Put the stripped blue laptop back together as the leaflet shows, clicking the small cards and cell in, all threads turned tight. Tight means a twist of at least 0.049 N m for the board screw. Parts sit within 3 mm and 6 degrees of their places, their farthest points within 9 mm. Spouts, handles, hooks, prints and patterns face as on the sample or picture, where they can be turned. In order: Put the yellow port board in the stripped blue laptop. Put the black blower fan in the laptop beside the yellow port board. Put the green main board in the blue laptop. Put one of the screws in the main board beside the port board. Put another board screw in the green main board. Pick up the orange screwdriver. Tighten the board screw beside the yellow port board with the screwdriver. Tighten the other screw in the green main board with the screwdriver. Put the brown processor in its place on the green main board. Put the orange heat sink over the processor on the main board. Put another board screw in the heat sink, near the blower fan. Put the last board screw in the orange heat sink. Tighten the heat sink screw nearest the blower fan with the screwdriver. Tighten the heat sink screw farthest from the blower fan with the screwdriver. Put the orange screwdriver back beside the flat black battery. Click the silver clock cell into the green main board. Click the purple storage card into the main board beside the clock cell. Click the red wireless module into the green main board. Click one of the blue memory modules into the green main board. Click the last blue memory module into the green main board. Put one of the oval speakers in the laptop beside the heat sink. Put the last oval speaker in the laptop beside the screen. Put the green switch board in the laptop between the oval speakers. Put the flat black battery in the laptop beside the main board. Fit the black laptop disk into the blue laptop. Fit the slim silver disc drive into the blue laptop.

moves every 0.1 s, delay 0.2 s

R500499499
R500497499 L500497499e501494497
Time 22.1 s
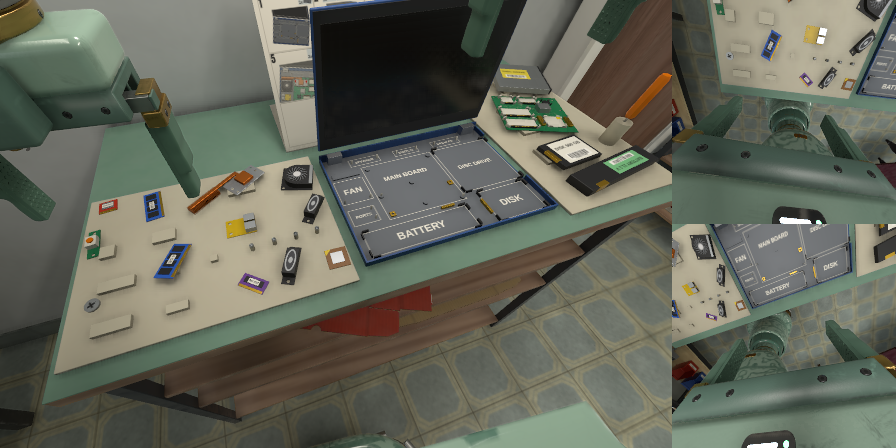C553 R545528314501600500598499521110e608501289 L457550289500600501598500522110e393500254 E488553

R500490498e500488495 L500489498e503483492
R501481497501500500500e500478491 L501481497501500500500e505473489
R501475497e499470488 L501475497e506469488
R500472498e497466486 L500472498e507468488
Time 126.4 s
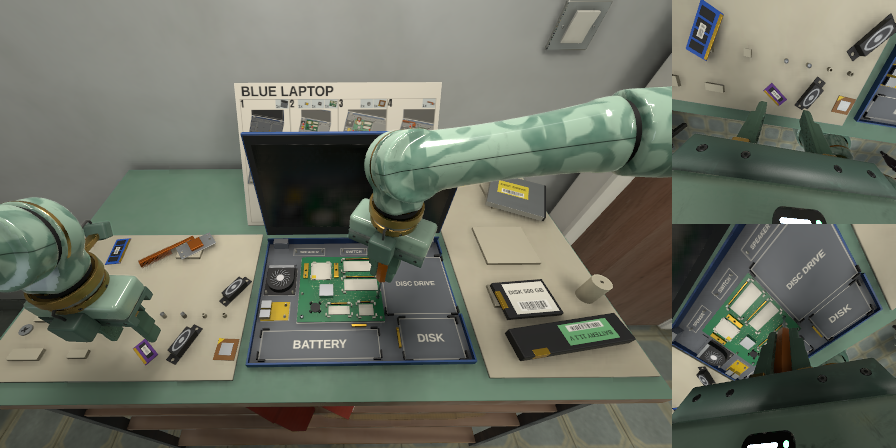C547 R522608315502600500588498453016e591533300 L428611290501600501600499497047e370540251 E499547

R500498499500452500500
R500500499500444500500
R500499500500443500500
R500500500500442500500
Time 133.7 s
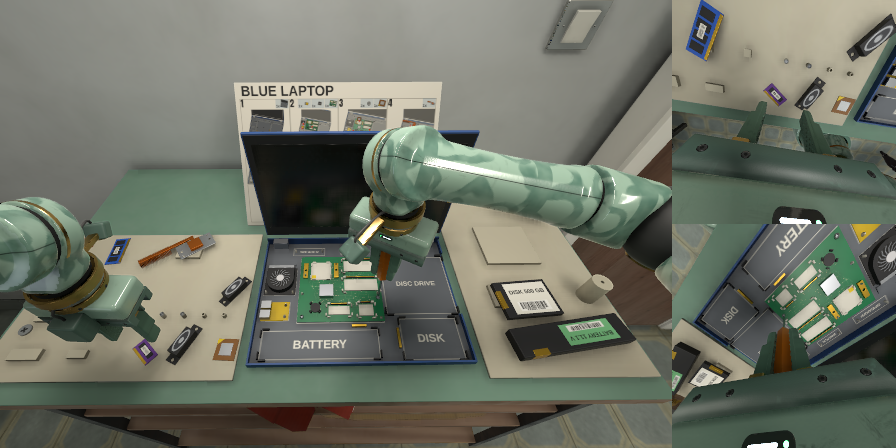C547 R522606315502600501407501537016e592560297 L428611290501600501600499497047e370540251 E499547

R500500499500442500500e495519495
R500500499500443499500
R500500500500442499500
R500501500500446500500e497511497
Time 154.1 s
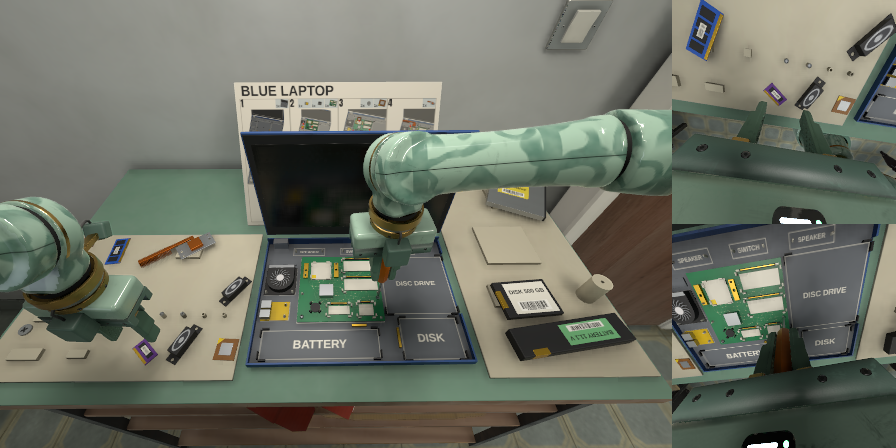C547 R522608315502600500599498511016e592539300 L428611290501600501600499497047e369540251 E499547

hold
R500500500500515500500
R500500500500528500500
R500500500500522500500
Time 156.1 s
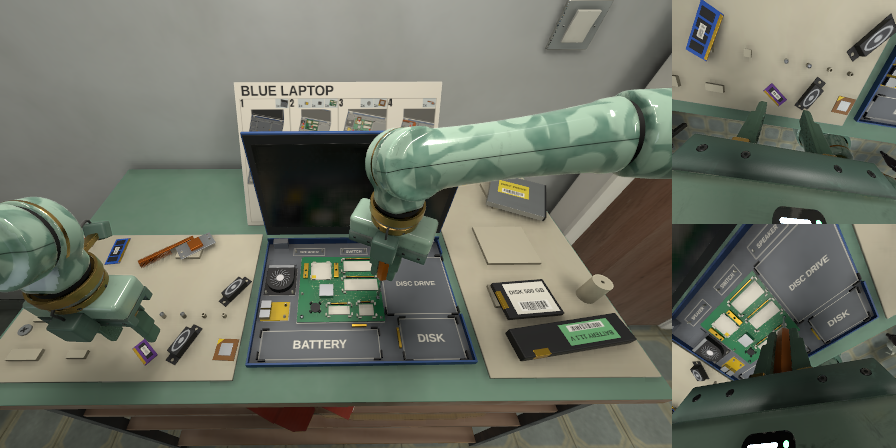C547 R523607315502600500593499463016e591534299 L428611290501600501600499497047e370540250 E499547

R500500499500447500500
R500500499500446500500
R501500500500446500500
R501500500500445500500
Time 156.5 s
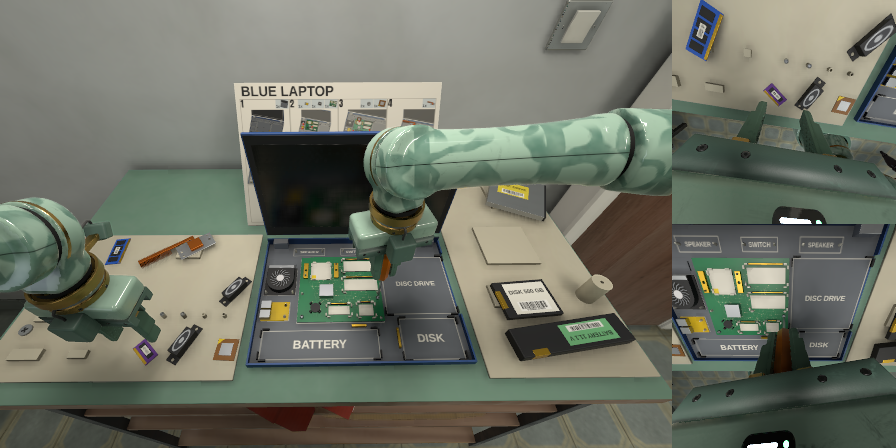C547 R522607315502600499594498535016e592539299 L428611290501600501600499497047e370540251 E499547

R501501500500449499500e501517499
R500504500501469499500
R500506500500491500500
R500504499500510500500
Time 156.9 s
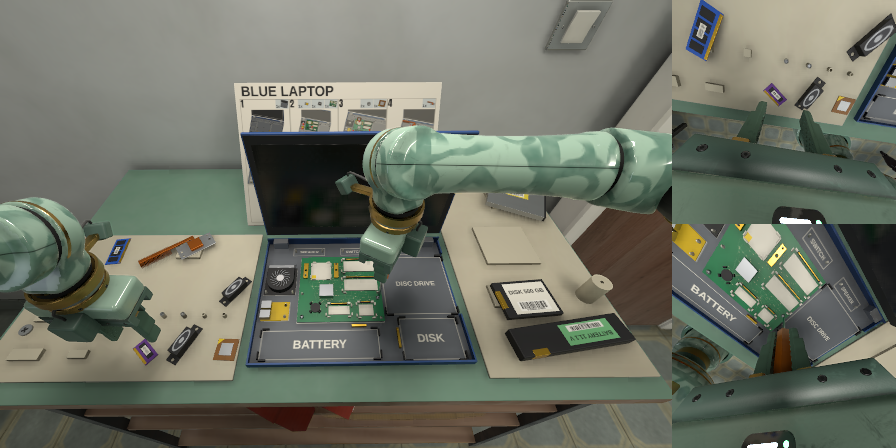C547 R523607315503600500544499590016e593546299 L428611290501600501600499497047e369540251 E499547

R500503499500523500500
R500503499500529500500
R500503499500528500500
R500502500500518500500
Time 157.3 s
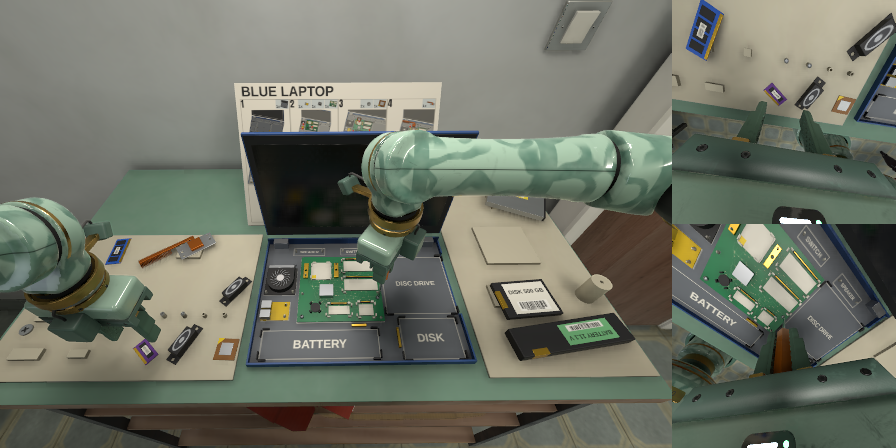C547 R522608315503600500559498581016e592546299 L428611291501600501600499497047e370540251 E499547

hold
R501501500500502500500
hold
hold
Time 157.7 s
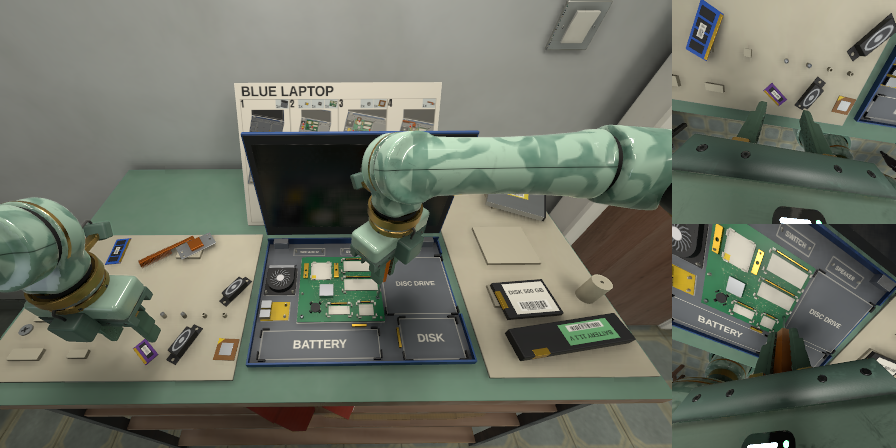C547 R522608315502600500575498567016e592544299 L428611290501600501600499497047e370540251 E499547

R501501500500516500500
R501502500500529500500
R501502500500522499500
R500501500500509499500
hold
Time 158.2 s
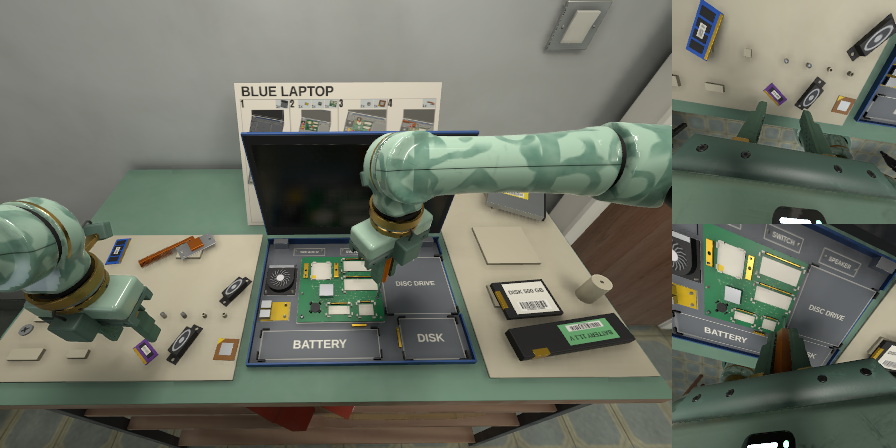C547 R522608315502600500587499550016e592543299 L428611291501600501600499497047e370540251 E499547

hold
R501501500501516500500
R501501500500529500500
R501501500500521500500
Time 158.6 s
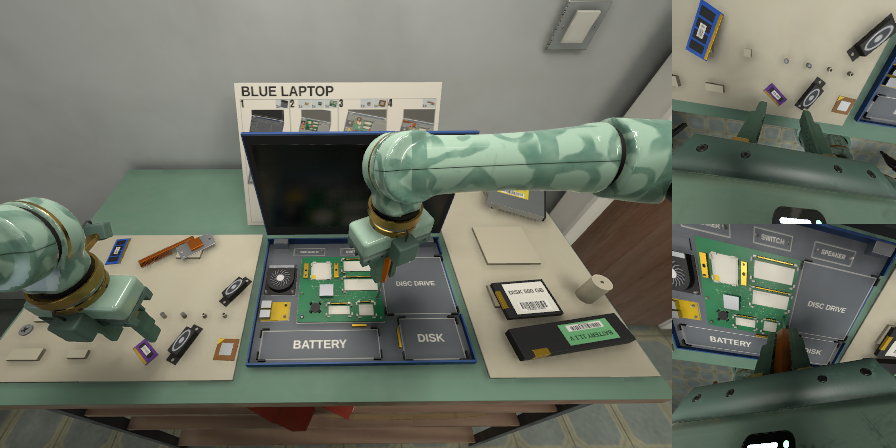C547 R522608315502600499590498543016e592542299 L428611290501600501600499497047e370540251 E499547

R500501500500508500500
hold
hold
R500501500500516500500
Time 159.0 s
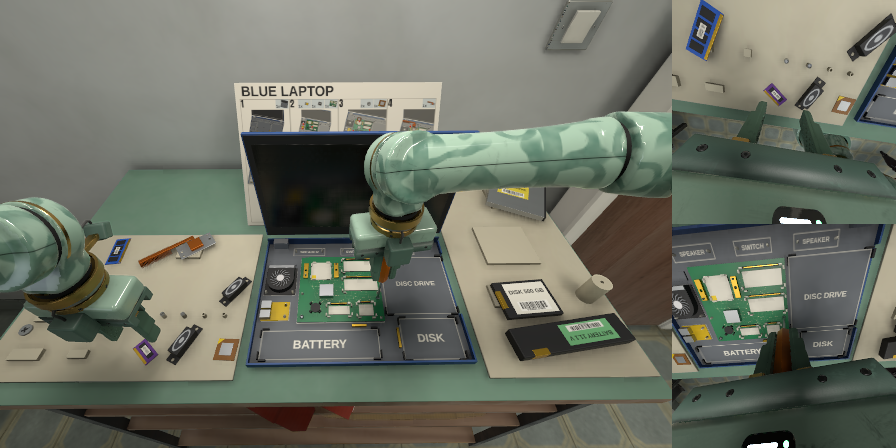C547 R522608315502600499599498517016e592540299 L428611290501600501600499497047e370540251 E499547

R500501500500529500500e500496500
R500501500501521500500
R500501500501508500500
R500501500500502500500
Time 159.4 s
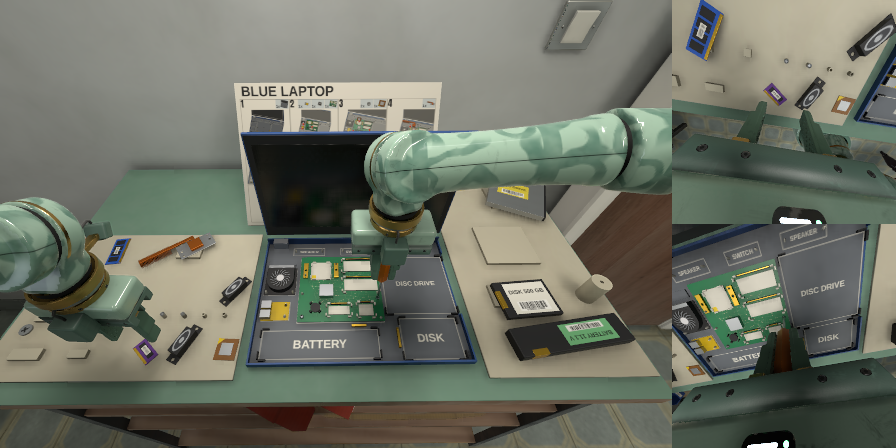C547 R522608315502600499600498495016e592539300 L428611291501600501600499497047e370540251 E499547

hold
hold
R500501500500516500500
R500501500500529500500
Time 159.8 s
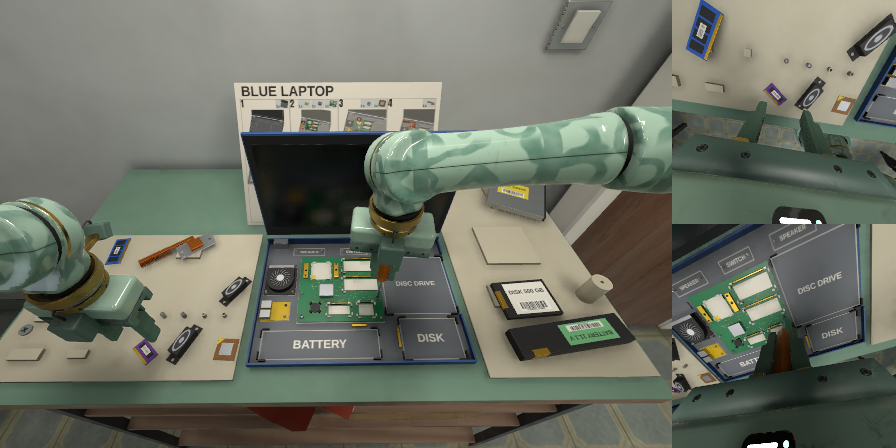C547 R522608315502600499599498488016e592538300 L428611290501600501600499497047e370540251 E499547

R500501500501521500500
hold
R500500500500501500500
hold
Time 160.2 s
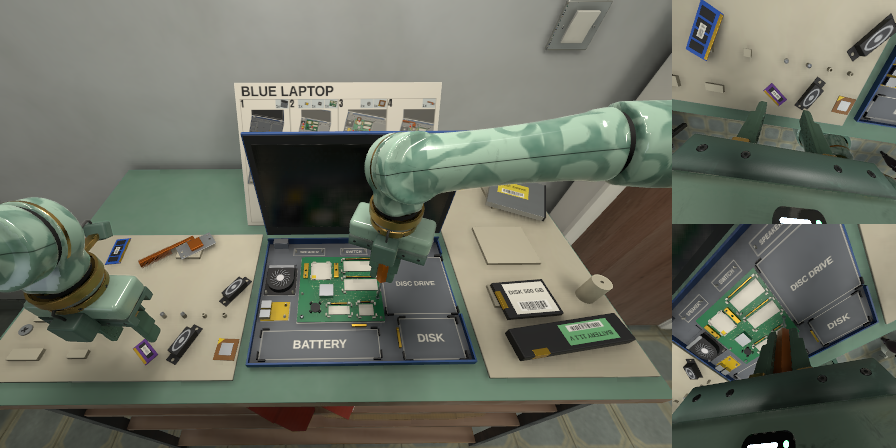C547 R522609315501600500593498462016e591536299 L428611290501600501600499497047e370540251 E499547

hold
R500499500501495500500
R500498500501491500500
R500495500500492500500
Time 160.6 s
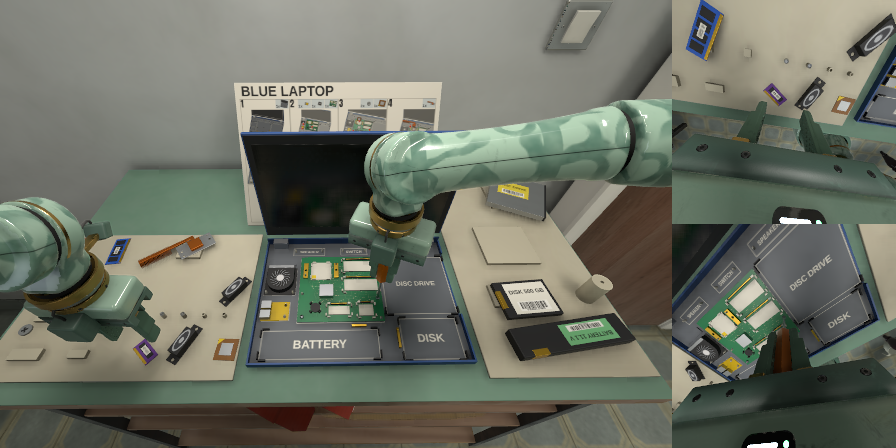C547 R522609315502600499592498462016e591536300 L428611290501600501600499497047e370540251 E499547

R500493500500492500500
R500493499500476500500
R500495499500458500500
R500497499500449500500
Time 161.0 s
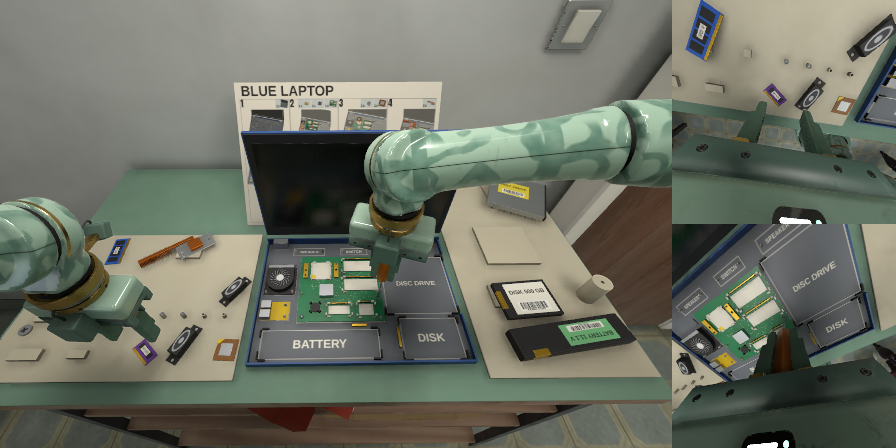C547 R522608315502600499596498471016e591536299 L428611290501600501600499497047e370540250 E499547

R500498499500446500500e504516499
R501498499500445500500
R501498499500445500500
R501498499500445499500
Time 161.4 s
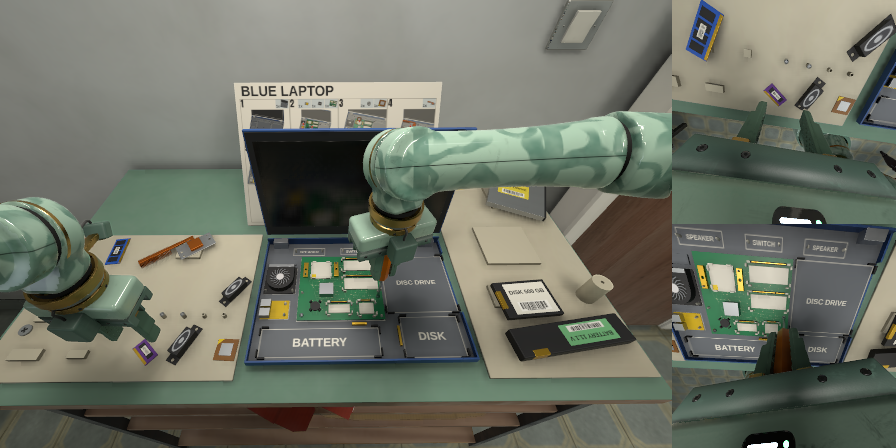C547 R522607315502600500591498541016e592542299 L428611290501600501600499497047e370540250 E499547

R501499499500448499500
R501502499500467499500
R501504500500490499500
R501502500500510499500e500503500
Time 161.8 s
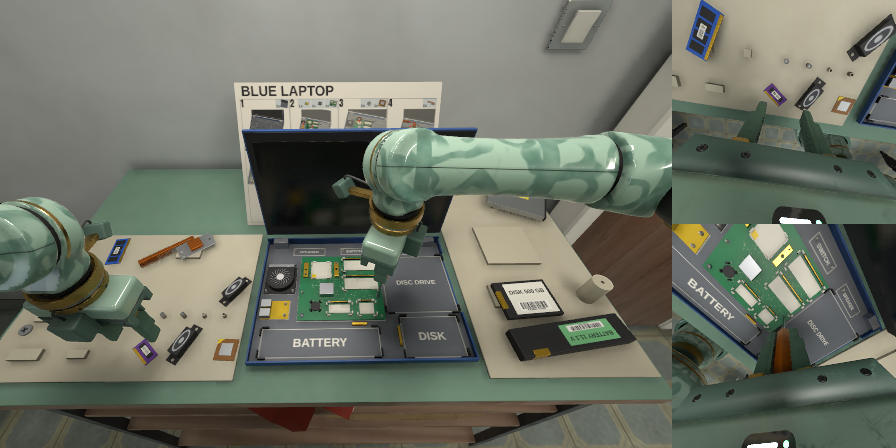C547 R522608315502600500534499594016e593548299 L428611290501600501600499497047e370540250 E499547

R501501500500523499500
R500500499500529500500
R500500499500527500500
R500500499500517500500
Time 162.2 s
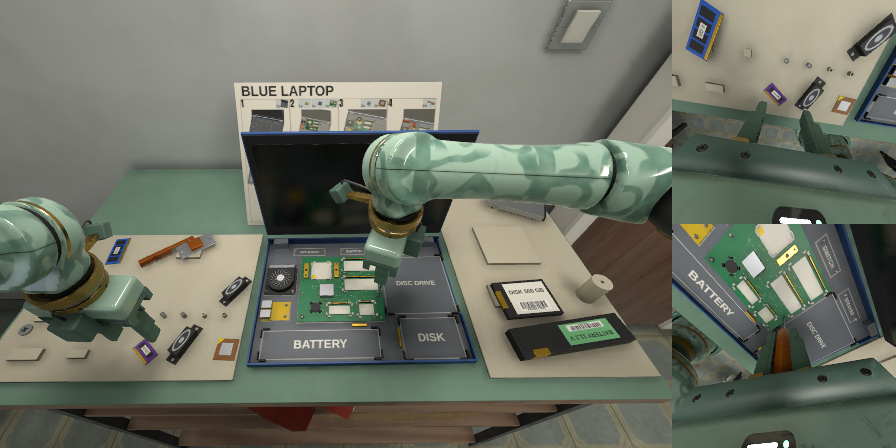C547 R522609315503600500540499592016e593549299 L428611290501600501600499497047e370540251 E499547

R500500500500507500500
hold
hold
R500500499500515500500
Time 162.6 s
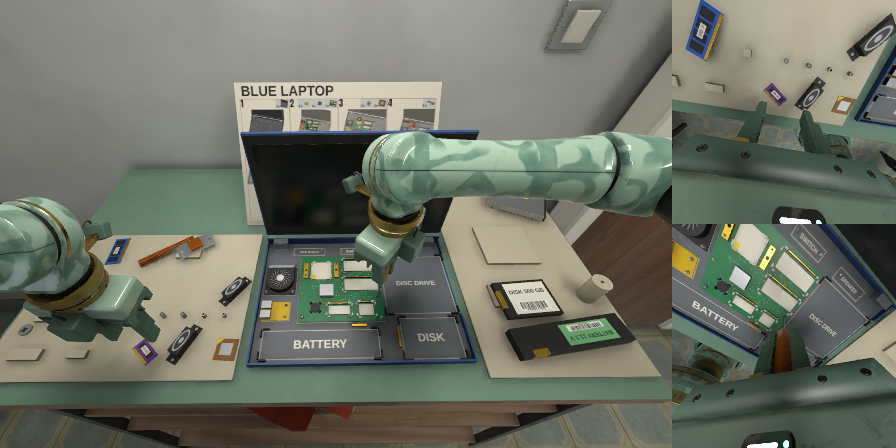C547 R522609315503600500562498578016e592547299 L428611290501600501600499497047e370540251 E499547

R500500499500528500500
R500500499500522500500
hold
hold
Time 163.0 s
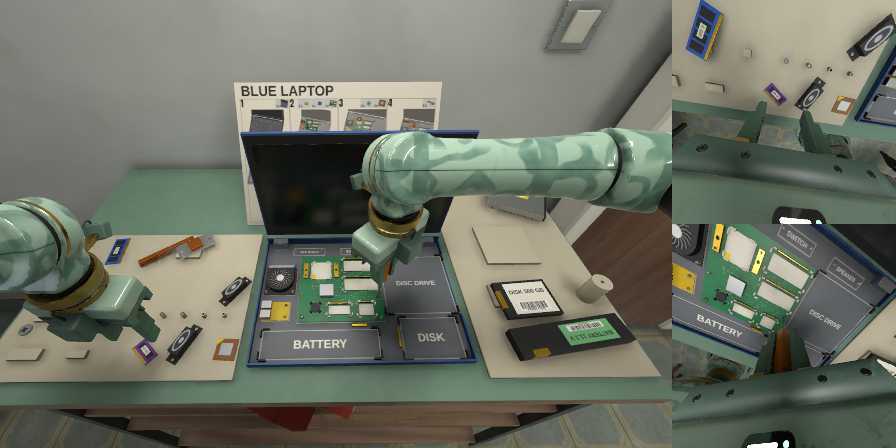C547 R522609315502600500577498564016e592545299 L428611290501600501600499497047e369540251 E499547

hold
R500500500500516500500
R500500500500529500500
R500500500500521500500
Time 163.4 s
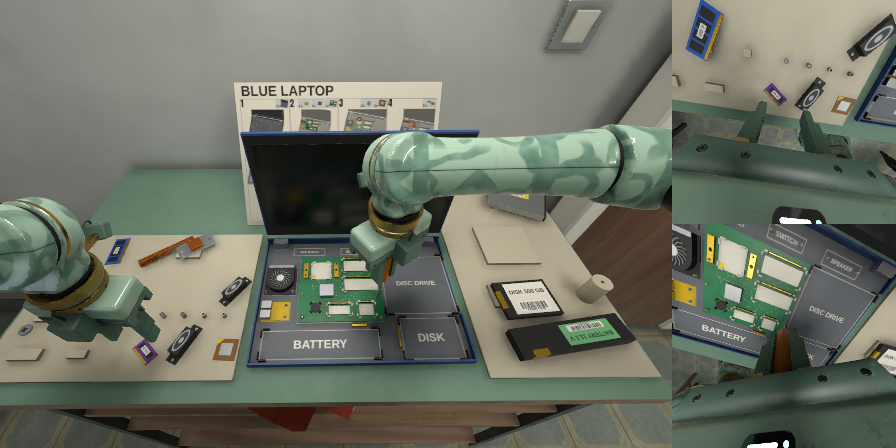C547 R522609315502600500581498558016e592544299 L428611290501600501600499497047e369540251 E499547

R500500499500508500500
hold
hold
R500500500499515500500
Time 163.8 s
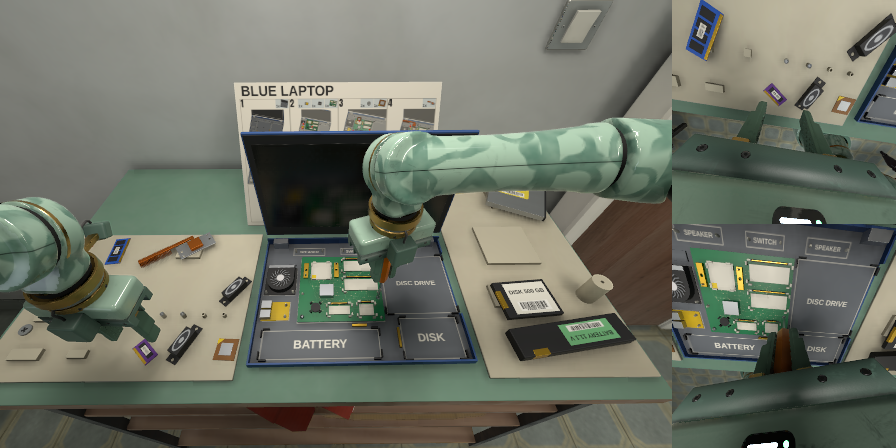C547 R522609315502600500594498533016e592542299 L428611290501600501600499497047e369540251 E499547

R500500500499528500500
R500500500500522500500
hold
hold
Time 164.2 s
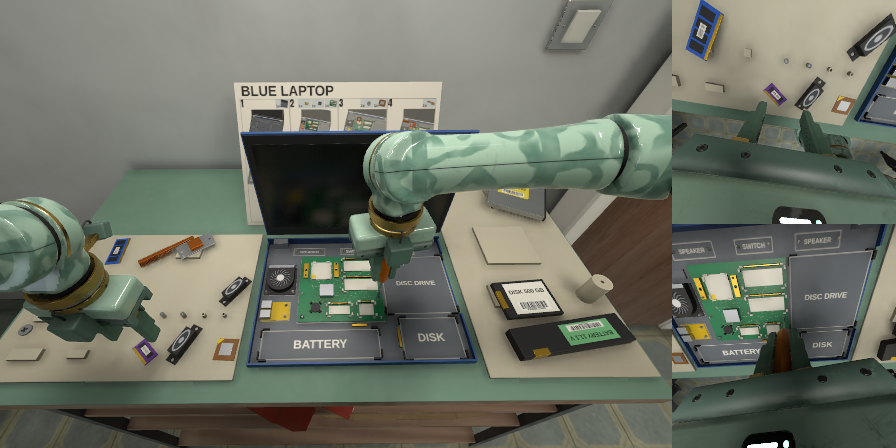C547 R522609315502600499598498519016e592540299 L428611290501600501600499497047e369540251 E499547

hold
R500500500500493500500
R500500499500487500500
R500497499500490500500
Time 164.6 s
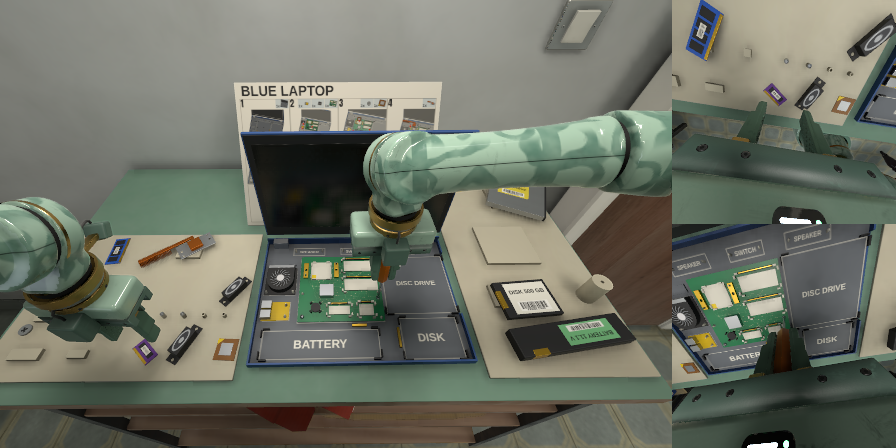C547 R522609315502600500600498506016e592540299 L428611290501600501600499497047e369540251 E499547

R500494500
R500489500500499501500
R500486499500498501500
R500485499500493500500e502496499
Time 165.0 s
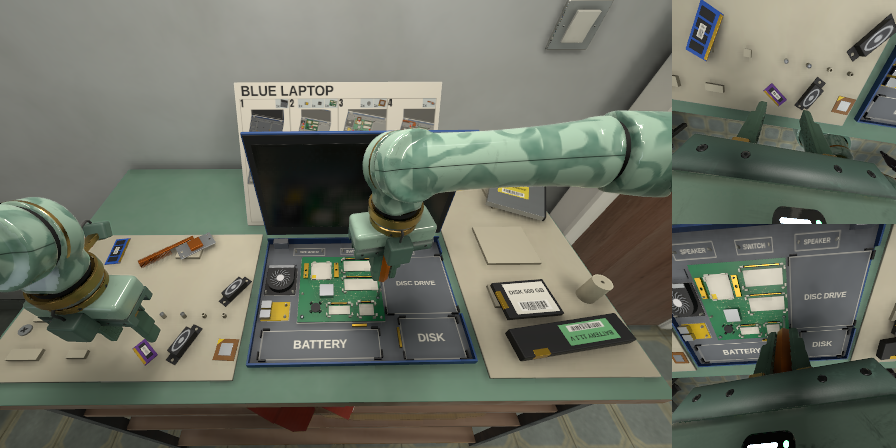C547 R522607315502600500598498519016e592540299 L428611290501600501600499497047e369540250 E499547

R500488500500486500500
R501493500500474500500
R501497500500464500500
R500498500500459500500
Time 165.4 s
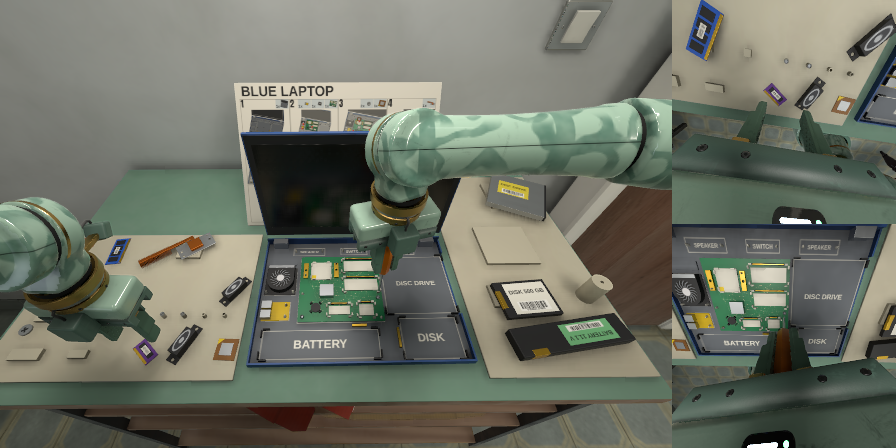C547 R522602315501600500595499530016e593538299 L428611290501600501600499497047e370540251 E499547

R500499499500457500500
R500499499501456500500
R500500500501456500500e501517499
R500500500500456500500
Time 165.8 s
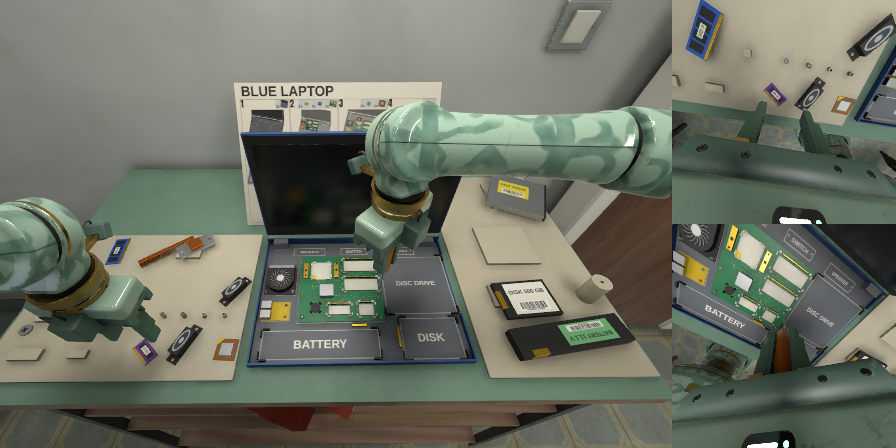C547 R522601315502600499562499578016e593542299 L428611290501600501600499497047e370540251 E499547

R500500500500456500500
R500499500501455500500
R500500499501455500500
R500500499500456500500
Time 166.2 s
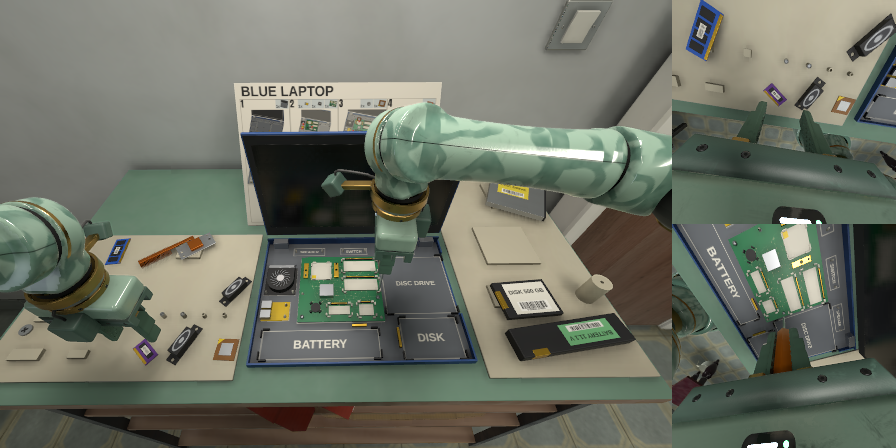C547 R522601315502600500501500600016e593548299 L428611290501600501600499497047e369540251 E499547

R500500500500456500500e499516498
R500500500500456500500
R501500500501455500500
R500501500501455500500
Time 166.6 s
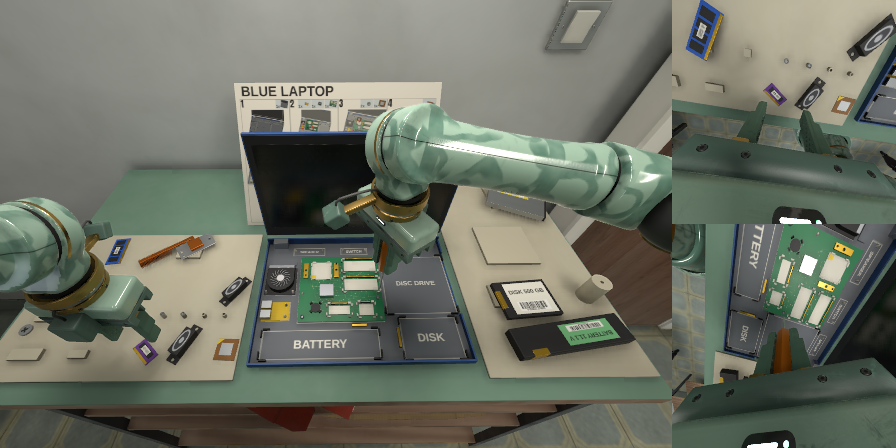C547 R522601315501600500438501578016e592554298 L428611290501600501600499497047e370540251 E499547

R500504499500456499500e496519497
R500506499500459499500
R500507500501463500500
R501508500501473500500
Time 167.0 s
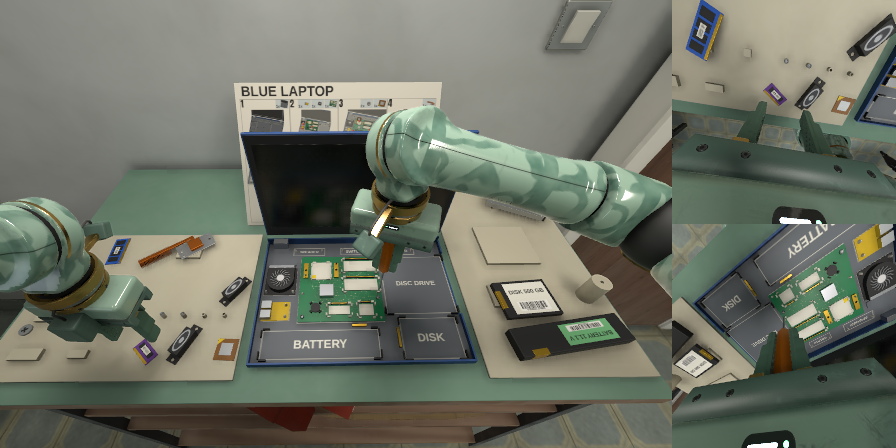C547 R522602315501600501403501523016e591561297 L428611290501600501600499497047e369540251 E499547

R501508499500483500500
R500506499500492500500
R500504500
hold
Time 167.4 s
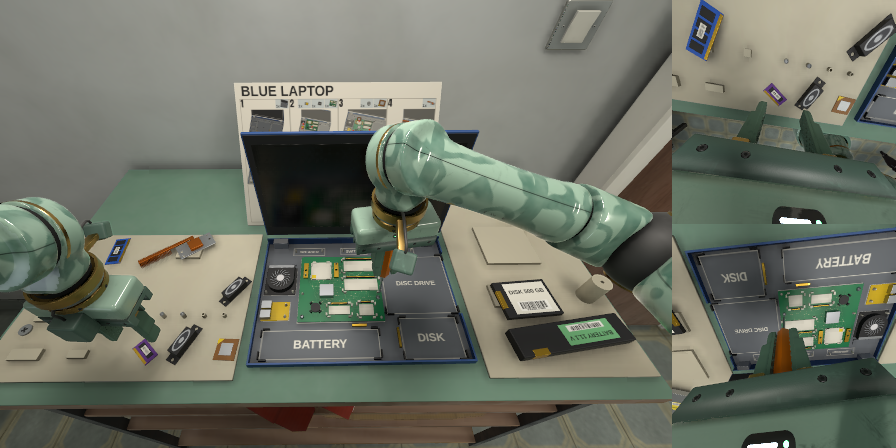C547 R522605315501600501402501481016e590568295 L428611290501600501600499497047e369540251 E499547

hold
hold
R500500500
R500501499
R500502499
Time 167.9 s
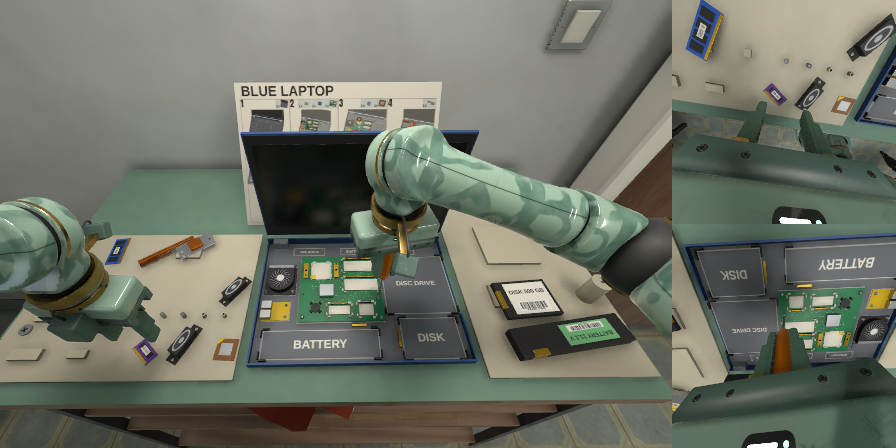C547 R522607315501600501402501479016e590569295 L428611290501600501600499497047e370540251 E499547

R500502500
R500503500
R500505499500502500500
R500504499500513500500
